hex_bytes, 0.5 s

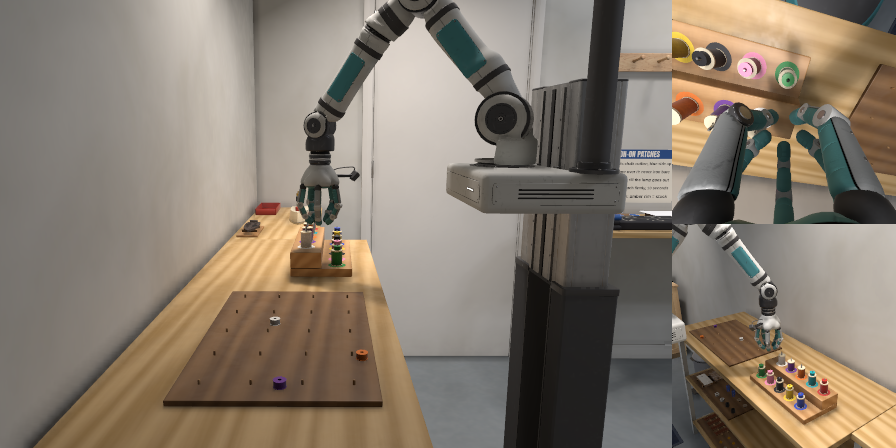R -43 238 1393, 0 100 0, -65 0 -76, 33, tips 0 -25 147, 23 -7 147, 14 20 147, -15 20 147, -23 -7 147. Base. Camera 396, 0 18 98, 100 -1 0

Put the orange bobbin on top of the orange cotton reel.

C87BCD90F7FC808884C8F800800800800800800800800800800800800800800800800800800
